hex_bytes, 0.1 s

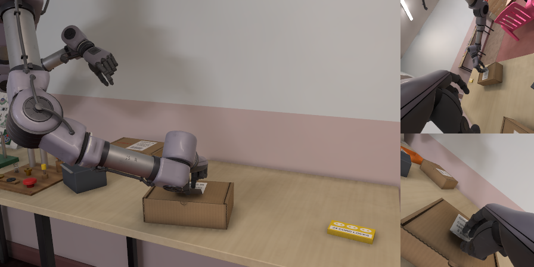R -39 438 996, 4 97 23, 18 -23 96, 17, tips 14 40 124, 23 72 127, 5 72 125, -12 43 56, -28 40 51. L -322 198 1385, 48 88 6, -52 23 82, 41, tips 15 -8 118, 24 -84 120, 5 -44 74, -11 -40 66, -27 -38 59. Base. Camera 533, 0 27 96, 100 1 0

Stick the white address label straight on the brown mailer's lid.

7FE80F8058C67E97FECBB8008008008018177FC8008167FF800800800800800800800800800800800800944800800800800800800800800800800800800800800800800800800
